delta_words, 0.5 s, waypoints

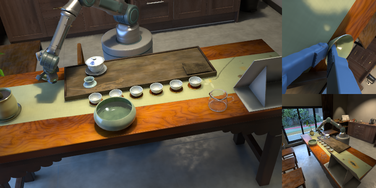R -579 976 1447, -31 78 54, -40 -62 67, 5. Base. Camera 977, -4 61 79, 100 6 0

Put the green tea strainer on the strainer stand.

R right 6 up 83 near 4 ccw 1 close 5 B500500500
